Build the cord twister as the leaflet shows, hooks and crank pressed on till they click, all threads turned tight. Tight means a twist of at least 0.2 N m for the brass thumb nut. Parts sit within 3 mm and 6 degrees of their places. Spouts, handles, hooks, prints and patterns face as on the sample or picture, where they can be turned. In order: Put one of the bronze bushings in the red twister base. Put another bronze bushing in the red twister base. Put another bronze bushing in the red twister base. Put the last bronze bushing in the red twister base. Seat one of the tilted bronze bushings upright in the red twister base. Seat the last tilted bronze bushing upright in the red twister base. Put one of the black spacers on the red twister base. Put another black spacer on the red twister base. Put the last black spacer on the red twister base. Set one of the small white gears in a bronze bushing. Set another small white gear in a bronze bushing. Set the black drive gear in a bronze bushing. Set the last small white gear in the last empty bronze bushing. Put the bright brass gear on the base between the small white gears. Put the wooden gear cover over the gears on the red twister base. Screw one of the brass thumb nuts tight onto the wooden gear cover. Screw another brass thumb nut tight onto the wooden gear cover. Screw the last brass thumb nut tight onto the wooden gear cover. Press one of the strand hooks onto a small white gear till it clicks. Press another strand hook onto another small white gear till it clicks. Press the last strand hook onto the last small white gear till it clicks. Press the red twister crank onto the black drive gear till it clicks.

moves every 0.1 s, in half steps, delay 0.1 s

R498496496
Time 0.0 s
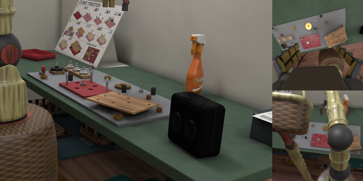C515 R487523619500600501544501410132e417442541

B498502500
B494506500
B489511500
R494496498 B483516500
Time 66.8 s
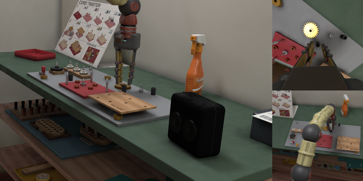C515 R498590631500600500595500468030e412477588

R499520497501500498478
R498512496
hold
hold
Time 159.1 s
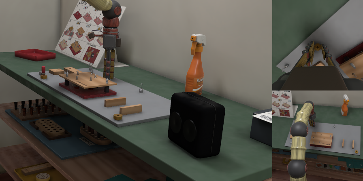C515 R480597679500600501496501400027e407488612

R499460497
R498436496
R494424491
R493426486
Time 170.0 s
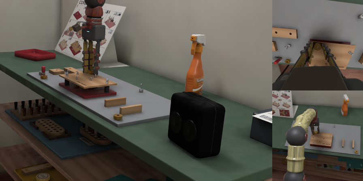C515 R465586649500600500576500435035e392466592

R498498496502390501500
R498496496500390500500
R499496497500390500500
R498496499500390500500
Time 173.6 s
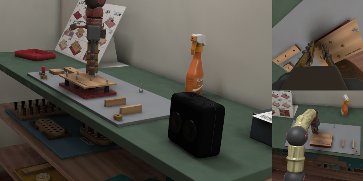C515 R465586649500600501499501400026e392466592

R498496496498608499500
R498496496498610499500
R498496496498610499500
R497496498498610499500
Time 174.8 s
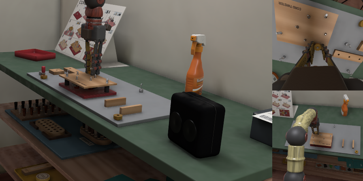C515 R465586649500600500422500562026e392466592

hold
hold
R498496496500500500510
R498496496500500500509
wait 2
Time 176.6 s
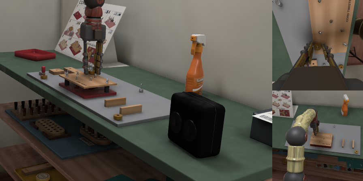C515 R465586649500600500423500437035e392466592

R499496497500390500500
R499496497500390500500
R498496496502390501500
R499496497502392501500
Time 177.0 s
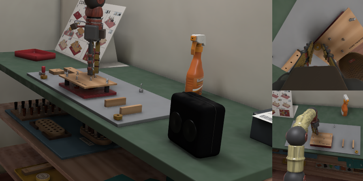C515 R465586649500600500494500400035e392466592

R499498497500392500500
R499498497500390500500
R499496497500390500500
R499496497500390500500
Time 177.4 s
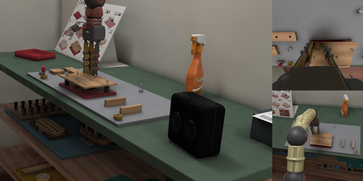C515 R465586649500600500569500427035e392466592

R497496498501390503500
R498496496501392503500
R499496497500392500500
R499498497500390500500
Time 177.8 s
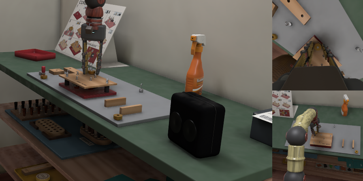C515 R465586649499600500600501501035e393466592

R497498498502390501500
R498496496502392501500
R498496496500392500500
R499496497500390500500
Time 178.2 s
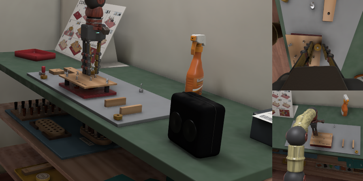C515 R465586649500600500567500574035e392466592

R499496497502390501483
R499496497502390501500
R498496496500398500500
R498496496500436500500
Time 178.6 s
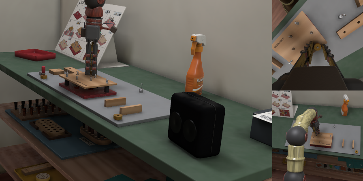C515 R465586649500600500491500600035e392466592

hold
hold
hold
hold
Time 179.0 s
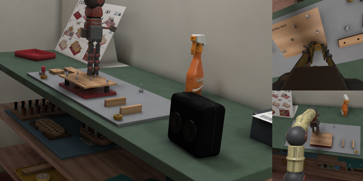C515 R465586649500600500464500593027e392466592

hold
R499498497500544500500
R499498497500590500500
R499498497500608500500
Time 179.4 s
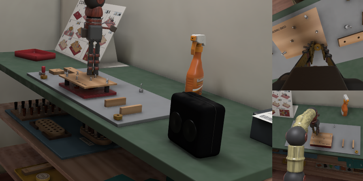C515 R465586649500600500476500597026e392466592

R499498497498610499500
R499498497498610499500
R499498497498610499500
R499498497498608499500
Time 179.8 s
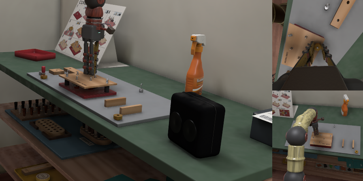C515 R465586649500600500555500584026e392466592

R499498497498608499500
R499498494498610499500
R499498494498610499500
R499498494498610499500
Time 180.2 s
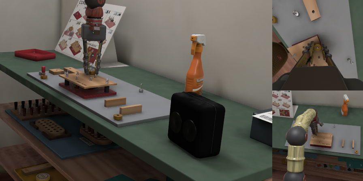C515 R465586649500600500599500517026e392466592

R499498494498608499500
R498498496500608500500
R498498496499610497500
R498498496499610497500
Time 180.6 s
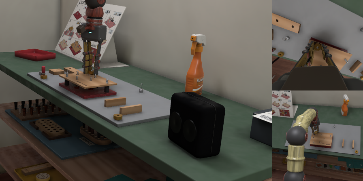C515 R465586649499600500580501440026e393466592

R498498496498610499500
R498496496498610499500
R498496496498608499500
R498496496498608499500
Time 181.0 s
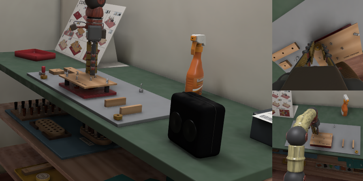C515 R465586649500600500510500400026e392466592

R498496496498610499500
R498496496498610499500
R498496496498608499500
R497496498498608499500
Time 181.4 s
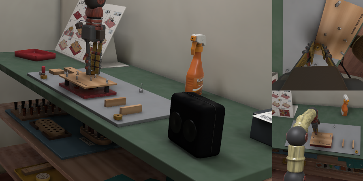C515 R465586649500600501434500425026e392466592

R497496498498610499500
R497496498498610499500
R497498498500610500500
R498498496500610500500
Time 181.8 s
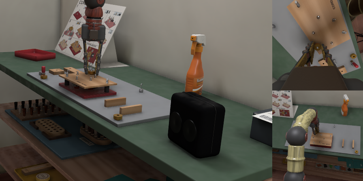C515 R465586649500600500400500497026e392466592

R498498496498604499500
R498496496498566499500
hold
hold
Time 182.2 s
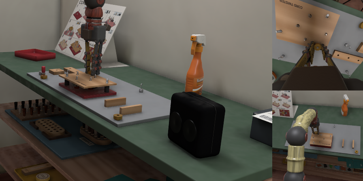C515 R465586649500600500420500560026e392466592

hold
R498496496500502500510
R498496496500502500509
hold
hold
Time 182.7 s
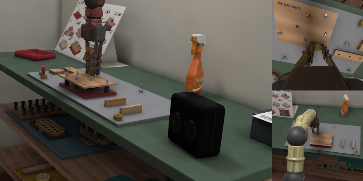C515 R465586649500600500422500562026e392466592

hold
hold
R499498497
hold
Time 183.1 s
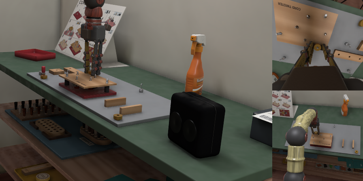C515 R464586649500600500422500562035e392466592

R501498498500478500500
R501498498500442500500
R499498497500416500500
R496498495500408500500
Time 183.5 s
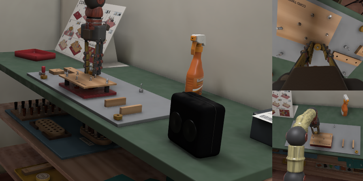C515 R465586649500600500411500546035e392466592

R496498495500406500483
R499498494500406500500
R501498496500428500500
R501498496500466500500
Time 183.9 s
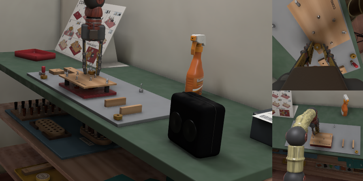C515 R465586649500600500403500478035e392466592

hold
hold
hold
hold
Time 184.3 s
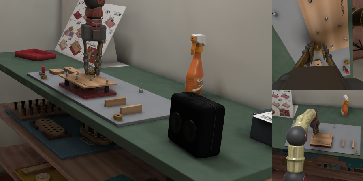C515 R465586649500600500407500463027e392466592

hold
R498498496500540500500
R498498496500578500500
R498498496500594500500
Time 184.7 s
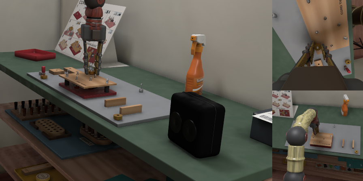C515 R465586649500600500404500473026e392466592

R498496496500592500500
R498496496498570499500
R498496496498548499500
R498496496500486500500
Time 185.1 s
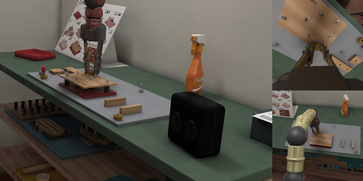C515 R465586649500600500406500533026e392466592

hold
hold
hold
hold
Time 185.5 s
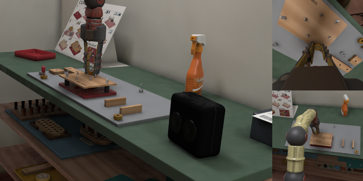C515 R465586649500600501404500528026e392466592

R498496496500504500500
R498496496500508500500
R498496496500508500500
hold
hold
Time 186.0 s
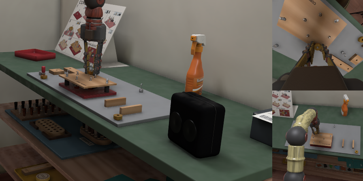C515 R465586649500600500405500531026e392466592

R498496496500502500510
R498496496500502500509
hold
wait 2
R498496496500500500500
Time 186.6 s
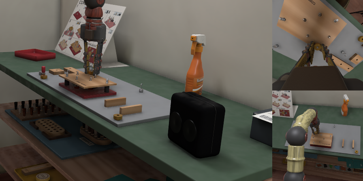C515 R465586649500600501405500532030e392466592

R499498497500494500500
R499498497500470500500
R499496497500446500483
R498498496500434500500
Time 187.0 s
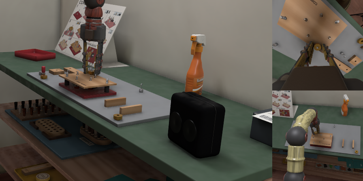C515 R465586649500600500403500523035e392466592

R498498496500436500500
R498496496500460500500
R498496496500486500500
hold
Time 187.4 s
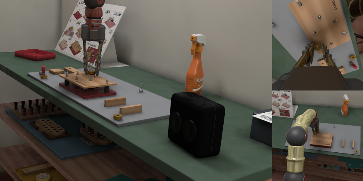C515 R465586649500600500402500482027e392466592

hold
R498496496500532500500
R498496496500564500500
R498496496500576500500
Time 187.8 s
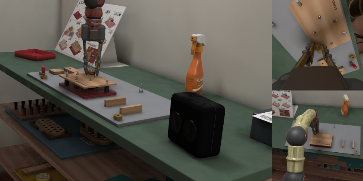C515 R465586649500600500401500489026e392466592

R498496496500574500500
R498496496500558500500
R498496496500540500500
R498496496500530500500
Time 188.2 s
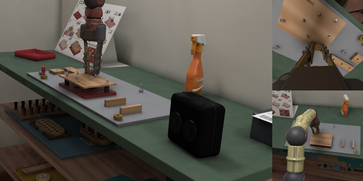C515 R465586649500600500408500538026e392466592

R498496496500528500490
R498496496500528500500
R498496496500526500500
R498496496500518500500
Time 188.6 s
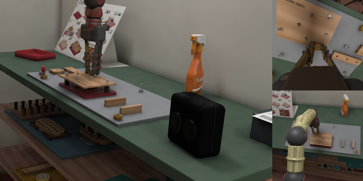C515 R465586649500600500417500556026e392466592

hold
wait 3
R498496496500502500510
R498496496500502500506
hold
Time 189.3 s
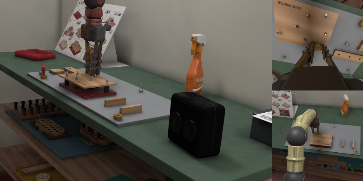C515 R465586649500600500421500562026e392466592

hold
R499496497500500500500
hold
R501486498
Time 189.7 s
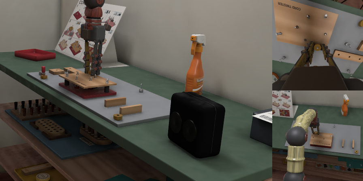C515 R464586649500600500422500562032e392466592

R499466497
R488452499500494500508
R474454502500480500500
R467468507500458500500
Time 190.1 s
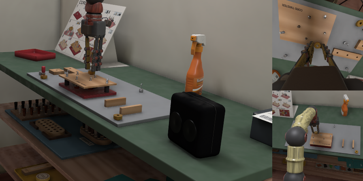C515 R464581649500600500421500561032e390464590

R464482507500434500500
R461492508499418502500
R461496508499412502500
R461498508501412503500
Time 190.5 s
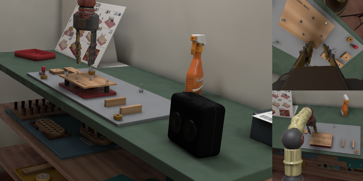C515 R456576652501600500402501520040e385461589

R460496507502412501500
R460494507502414501500
R460496507500414500500
R461496508500412500500
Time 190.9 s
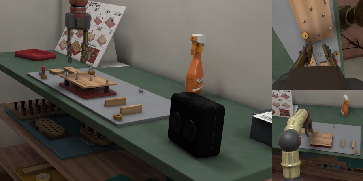C515 R448577654500600500410500455040e380459589

R461498508501412503500
R461498508501412503500
R461496508499414502500
R460496507500414500500
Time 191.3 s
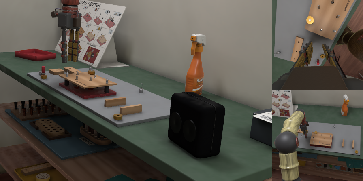C515 R439577656500600500457500410040e376458589

R460496507502412501500
R461496508501412503500
R461496508499412502500
R461498508500412500500
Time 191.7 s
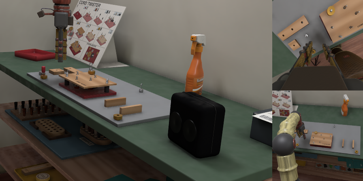C515 R431576659500600500521500402040e372456588

R460498510502414501500
R461500508501414503500
R462504506499412502500
R465512506500416500500
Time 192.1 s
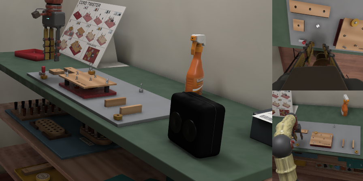C515 R422577661500600500577500436040e368456588

R467518507502424501500
R472530503501444503500
R479546503500474500500
R486552500500494500500
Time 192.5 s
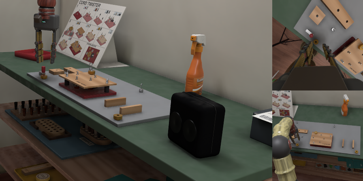C515 R415582663500600500599500485040e367456590

R494542498
R498524496
R499508494
hold
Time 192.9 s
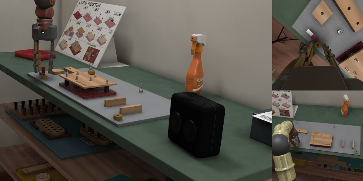C515 R414592664500600499599500488040e369459594

hold
hold
R498510499502502501500
R499520497
